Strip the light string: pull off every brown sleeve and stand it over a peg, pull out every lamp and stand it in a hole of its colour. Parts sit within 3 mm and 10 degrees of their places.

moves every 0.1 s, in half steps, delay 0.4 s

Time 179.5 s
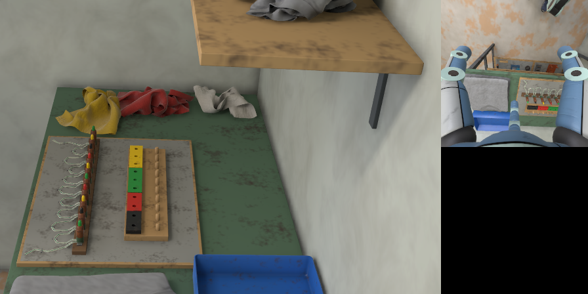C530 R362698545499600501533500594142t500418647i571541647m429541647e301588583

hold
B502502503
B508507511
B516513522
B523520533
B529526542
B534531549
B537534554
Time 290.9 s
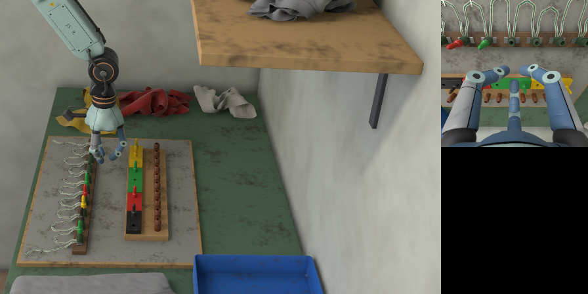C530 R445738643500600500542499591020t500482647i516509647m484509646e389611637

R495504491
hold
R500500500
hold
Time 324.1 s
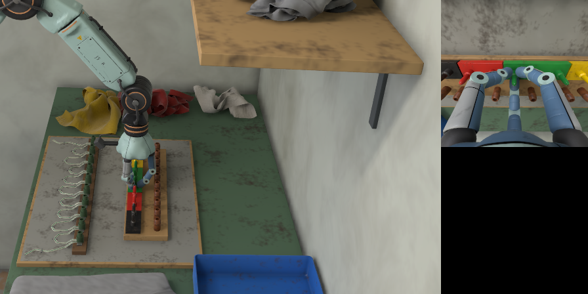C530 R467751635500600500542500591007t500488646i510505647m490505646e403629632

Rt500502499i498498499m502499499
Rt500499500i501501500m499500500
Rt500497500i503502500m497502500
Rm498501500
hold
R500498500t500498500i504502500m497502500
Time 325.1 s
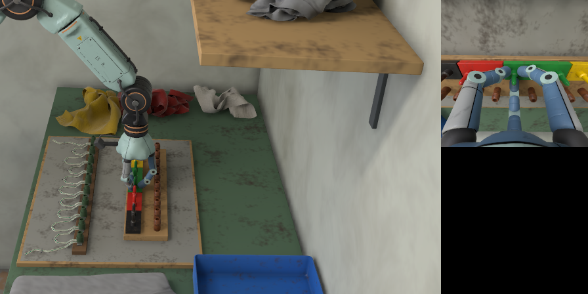C530 R467751635500600500542500591014t500485646i513507647m488507646e403629632

R486448500t500482500i515509500m484509500
R472438497t500475500i521512500m478513500
R456434497
R442434495t500489500
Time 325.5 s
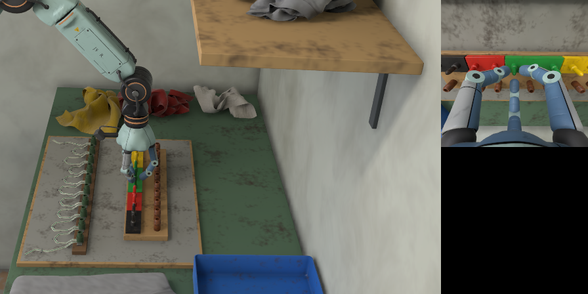C530 R467744635500600500542500591019t500483646i516509647m485509646e401626632

R438436494
R438434496
R436434496
R436434494
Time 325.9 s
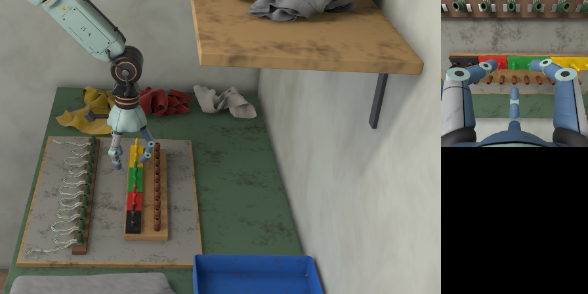C530 R460730635501600500542500591065t500459646i535520647m465520647e393615632

R442436495
R448440496
R460468498
R474496498
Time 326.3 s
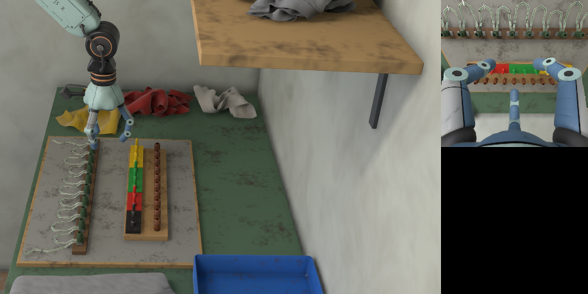C530 R446716633501600500542500591070t500457646i537521647m462522646e379601631

R490506498
hold
hold
R500500500
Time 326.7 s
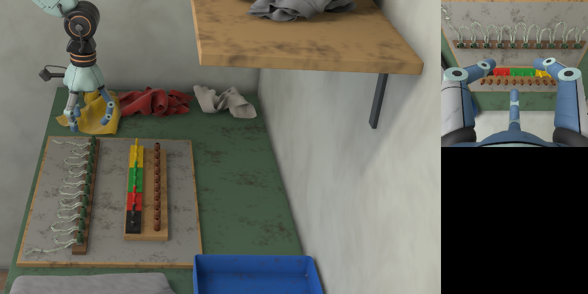C530 R435706633501600500542500591070t500457646i537521647m462522646e365593630

hold
hold
hold
hold
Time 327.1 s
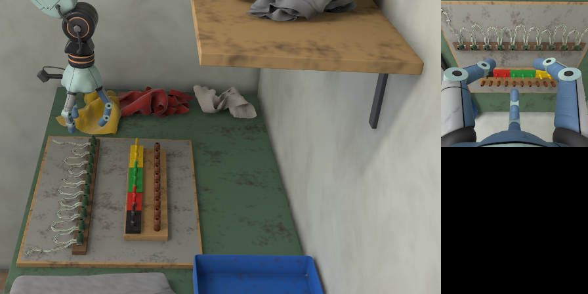C530 R435707632500600500542500591070t500457646i537521647m462522646e365592630

hold
hold
hold
hold
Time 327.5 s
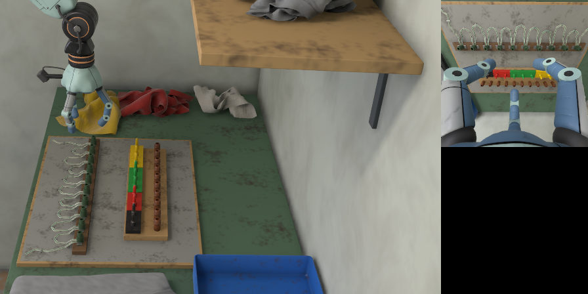C530 R435707632500600500542500591070t500457646i537521647m462522646e365592630

hold
hold
hold
hold
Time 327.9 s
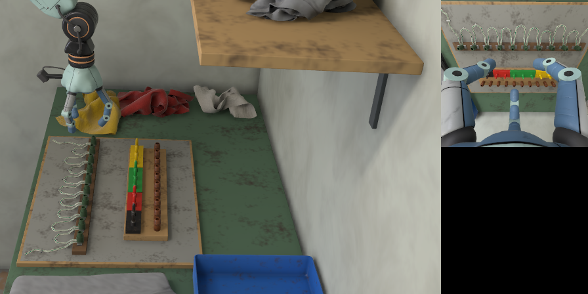C530 R435707632500600500542500591070t500457646i537521647m462522646e365592630

done
